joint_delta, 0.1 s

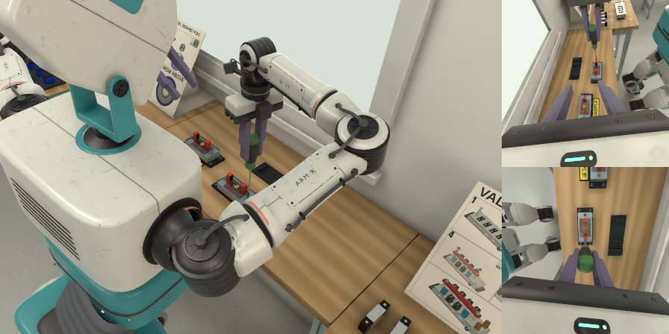R joints 106 16 -89 94 -74 94 4, 421 -22 186, 0 0 -100, 96 -27 0, 29. L joints 95 75 -84 98 -44 75 114, 452 243 238, 10 -76 -64, -99 -8 -7, 60. Torso joints 310. Base. Camera -213 -504 844, 60 45 -66, 64 -77 6

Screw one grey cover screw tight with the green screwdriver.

R517503475503516478789471 L499500499500500499499500 B500500500
